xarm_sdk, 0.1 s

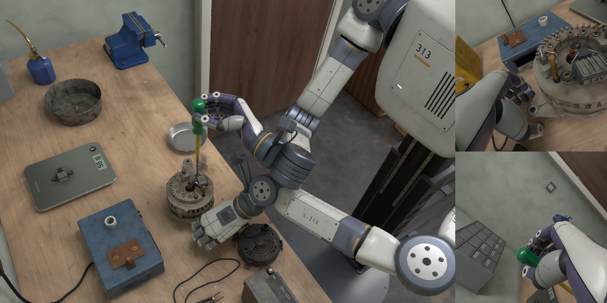R 555 -215 359, 80 -60 -3, -60 -80 9, 19, tips 16 33 123, 21 67 125, 4 67 124, -13 66 123, -28 64 109. L 579 -115 52, -1 -28 -96, -100 1 0, 44, tips 15 -17 124, 21 -76 125, 4 -76 125, -12 -76 122, -28 -79 109. Base. Camera 833 280 914, -38 -52 -77, -85 53 6
right.set_servo_cartesian([555.5, -215.0, 359.2, 108.4, -84.7, 34.6])
right.set_gripper_position(169)
right.move_thumb(16.1, 33.0, 122.6)
right.move_index(21.1, 67.4, 125.2)
right.move_middle(4.1, 66.6, 124.5)
right.move_ring(-13.1, 65.5, 122.6)
right.move_little(-27.8, 64.1, 109.3)
left.set_servo_cartesian([579.1, -114.8, 51.6, 179.9, -16.2, -90.8])
left.set_gripper_position(392)
left.move_thumb(15.2, -17.0, 124.3)
left.move_index(20.7, -76.5, 125.1)
left.move_middle(4.2, -76.1, 125.0)
left.move_ring(-12.4, -76.5, 122.0)
left.move_little(-27.7, -78.8, 109.2)
base.move(0.0, 0.0, 0.0)

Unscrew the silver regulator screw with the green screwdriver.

right.set_servo_cartesian([553.8, -216.5, 358.2, 108.4, -84.7, 45.6])
right.set_gripper_position(38)
right.move_thumb(16.3, 57.8, 111.7)
right.move_index(20.6, 52.6, 121.0)
right.move_middle(4.4, 57.9, 121.2)
right.move_ring(-13.2, 61.0, 121.2)
left.set_servo_cartesian([578.7, -115.1, 51.9, 180.0, -16.2, -90.8])
left.set_gripper_position(388)
left.move_thumb(15.1, -16.9, 124.3)
left.move_middle(4.1, -76.8, 125.5)
left.move_ring(-12.4, -76.6, 122.0)
left.move_little(-27.6, -79.2, 109.1)
base.move(-0.1, 0.0, 0.0)
